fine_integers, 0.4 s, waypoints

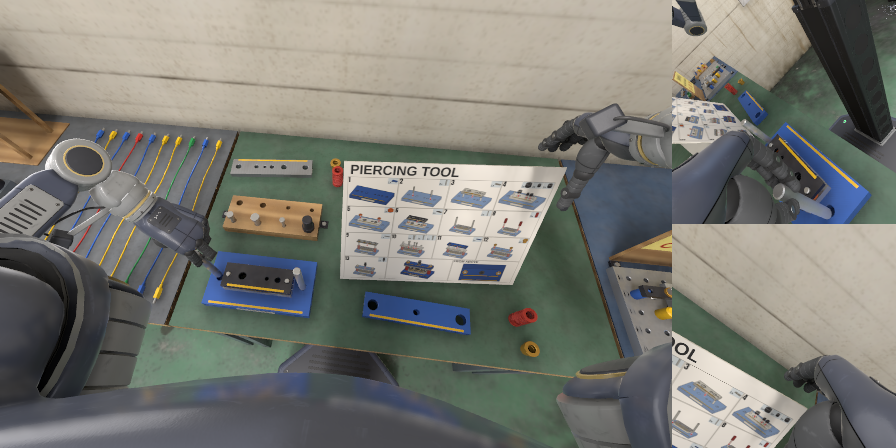R 432 -300 326, 0 0 -100, 100 0 0, 96, tips 15 -12 123, 21 106 124, 4 106 125, -13 107 122, -28 104 102. L 268 314 155, -1 0 -100, 26 97 0, 5, tips 15 -35 124, 25 -53 126, 5 -58 125, -10 -43 56, -22 -42 51. Base. Head 8 62. Camera 97 9 693, 46 7 -88, 14 -99 0
43215,-29952,32576,-22198,-22201,27,9600,1494,-1206,12305,2111,10566,12424,395,10633,12532,-1255,10669,12162,-2815,10436,10223,26788,31410,15456,-4074,-31049,4,543,1459,-3509,12418,2452,-5321,12574,523,-5783,12523,-1017,-4274,5581,-2210,-4162,5100,0,0,0,1394,10807

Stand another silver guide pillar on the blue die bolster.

43179,-30016,32576,-22203,-22206,10,9600,1492,-1200,12307,2112,10562,12425,393,10631,12533,-1256,10666,12164,-2816,10434,10224,26568,31580,14999,-4074,-31023,441,0,1667,-5146,11823,2163,-4359,12189,558,-4952,12143,-1064,-4224,5609,-2171,-4168,5118,-22,-8,-1,1366,10713
